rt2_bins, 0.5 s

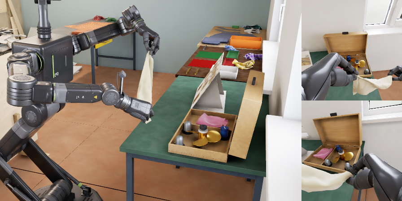R 575 -180 993, 2 70 -71, 100 -4 -1, 0, tips 15 37 125, 24 47 125, 8 48 126, -10 43 56, -22 42 51. L 522 50 1200, 10 -54 -84, -98 -19 0, 0, tips 15 -43 125, 26 -50 126, 8 -50 126, -10 -43 56, -22 -42 51. Base. Camera 930 -1431 1556, -24 90 -36, 96 27 2

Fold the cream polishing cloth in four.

0 130 125 138 122 128 138 255 128 128 128 128 128 128 128 128 128 128 128 128 128 128 128 125 132 128 125 128 115 255 128 128 128 128 128 128 128 128 128 128 128 128 128 128 128 128 128 128
